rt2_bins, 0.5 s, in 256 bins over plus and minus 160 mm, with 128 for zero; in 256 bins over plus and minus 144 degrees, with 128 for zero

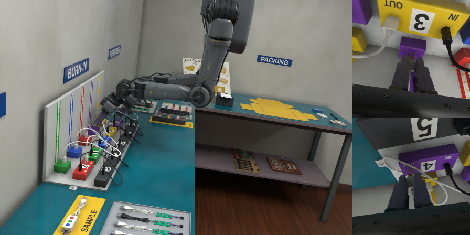R 449 -35 66, 52 -1 -86, 0 100 0, 15. L 519 130 64, 51 0 -86, 0 100 0, 15. Base. Camera 153 1614 605, 0 -95 -30, -99 -5 14

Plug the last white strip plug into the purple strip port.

0 126 128 115 128 129 128 255 126 128 116 128 128 128 255 128 128 128
